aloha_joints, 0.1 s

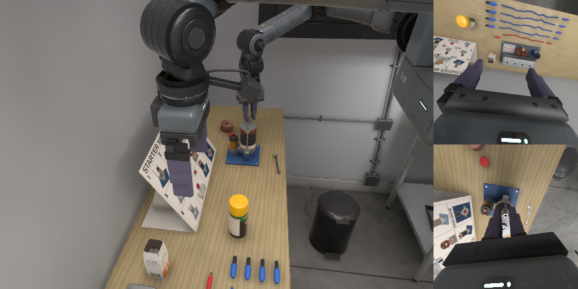R joints 89 55 -108 97 -72 -3 22, 472 -342 163, 0 0 -100, -94 -35 0, 20. L joints 141 36 -135 90 -80 39 131, 518 322 479, 0 0 -100, 0 100 0, 94. Torso joints 760. Base. Camera 407 676 797, 15 -78 -60, -99 -17 -3
[2.458, 0.625, -2.362, 1.566, -1.404, 0.678, 2.285, 1.00, 1.550, 0.955, -1.882, 1.700, -1.251, -0.051, 0.384, 0.21, 0.760, 0.000, 0.000, 0.000]

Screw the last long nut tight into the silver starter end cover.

[2.456, 0.627, -2.362, 1.569, -1.401, 0.676, 2.287, 1.00, 1.584, 0.950, -1.936, 1.707, -1.219, -0.038, -0.068, 0.21, 0.761, 0.000, 0.000, 0.000]
